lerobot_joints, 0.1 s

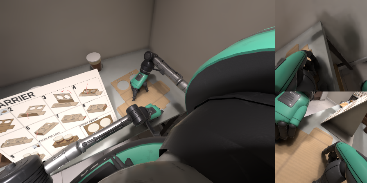R joints 10 31 -3 84 68 -102 -86, 355 -284 14, -20 -1 -98, -6 100 0, 62, tips 16 -6 125, 15 99 126, 6 43 74, -10 40 66, -21 39 59. L joints 42 -2 -95 86 35 -48 7, 197 -247 -4, 0 0 -100, -4 100 0, 29, tips 16 -16 107, 16 -77 107, 6 -43 74, -10 -40 66, -21 -39 59. Torso joints 328. Base. Head -36 54. Camera 78 -42 593, 44 -35 -83, -59 -81 3
{"right_j1.pos": 10.3, "right_j2.pos": 30.7, "right_j3.pos": -3.4, "right_j4.pos": 83.8, "right_j5.pos": 67.9, "right_j6.pos": -101.5, "right_j7.pos": -85.6, "right_grip.pos": 64, "right_thumb_x.pos": 15.5, "right_thumb_y.pos": -5.6, "right_thumb_z.pos": 125.0, "right_index_x.pos": 14.8, "right_index_y.pos": 98.9, "right_index_z.pos": 125.7, "right_middle_x.pos": 6.0, "right_middle_y.pos": 43.3, "right_middle_z.pos": 74.2, "right_ring_x.pos": -9.7, "right_ring_y.pos": 40.3, "right_ring_z.pos": 65.9, "right_little_x.pos": -21.2, "right_little_y.pos": 39.1, "right_little_z.pos": 59.5, "left_j1.pos": 41.8, "left_j2.pos": -1.9, "left_j3.pos": -95.3, "left_j4.pos": 85.9, "left_j5.pos": 35.4, "left_j6.pos": -48.2, "left_j7.pos": 6.5, "left_grip.pos": 30, "left_thumb_x.pos": 15.9, "left_thumb_y.pos": -16.4, "left_thumb_z.pos": 106.7, "left_index_x.pos": 16.4, "left_index_y.pos": -76.9, "left_index_z.pos": 107.2, "left_middle_x.pos": 6.0, "left_middle_y.pos": -43.5, "left_middle_z.pos": 74.2, "left_ring_x.pos": -9.6, "left_ring_y.pos": -40.0, "left_ring_z.pos": 66.0, "left_little_x.pos": -21.5, "left_little_y.pos": -38.9, "left_little_z.pos": 59.5, "t1.pos": 328.3, "forward.pos": 0.0, "left.pos": 0.0, "turn_left.pos": 0.0, "pan.pos": -36.0, "tilt.pos": 54.0}

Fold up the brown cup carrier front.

{"right_j1.pos": 10.8, "right_j2.pos": 30.2, "right_j3.pos": -4.2, "right_j4.pos": 81.2, "right_j5.pos": 67.4, "right_j6.pos": -100.5, "right_j7.pos": -87.3, "right_grip.pos": 41, "right_thumb_x.pos": 15.5, "right_thumb_y.pos": 11.4, "right_thumb_z.pos": 127.0, "right_index_x.pos": 15.8, "right_index_y.pos": 80.9, "right_index_z.pos": 127.7, "right_middle_x.pos": 6.0, "right_middle_y.pos": 43.3, "right_middle_z.pos": 71.2, "right_ring_x.pos": -9.7, "right_ring_y.pos": 40.3, "right_ring_z.pos": 62.9, "right_little_x.pos": -21.2, "right_little_y.pos": 39.1, "right_little_z.pos": 57.5, "left_j1.pos": 41.3, "left_j2.pos": -2.5, "left_j3.pos": -93.8, "left_j4.pos": 83.5, "left_j5.pos": 36.8, "left_j6.pos": -47.8, "left_j7.pos": 3.6, "left_grip.pos": 30, "left_thumb_x.pos": 16.5, "left_thumb_y.pos": -16.1, "left_thumb_z.pos": 106.8, "left_index_x.pos": 16.4, "left_index_y.pos": -77.0, "left_index_z.pos": 107.2, "left_middle_x.pos": 6.0, "left_middle_y.pos": -43.5, "left_middle_z.pos": 74.7, "left_ring_x.pos": -9.7, "left_ring_y.pos": -40.0, "left_ring_z.pos": 66.1, "left_little_x.pos": -21.3, "left_little_y.pos": -38.9, "left_little_z.pos": 59.5, "t1.pos": 328.7, "forward.pos": 0.0, "left.pos": 0.0, "turn_left.pos": 0.0, "pan.pos": -36.0, "tilt.pos": 54.0}
